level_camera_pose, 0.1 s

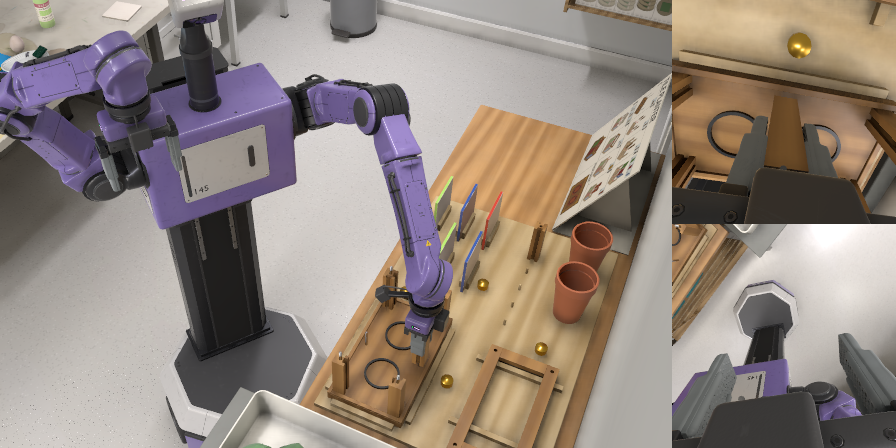R -324 853 957, 0 100 0, -89 0 -45, 94. L 157 1336 957, 0 100 0, -45 0 -89, 30. Base. Camera 1454, -1 72 70, 100 1 0
R419713489500600500411500455094 L539834489500600500455500411030 B500500500

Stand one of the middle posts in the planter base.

L539838489500600500455500411000
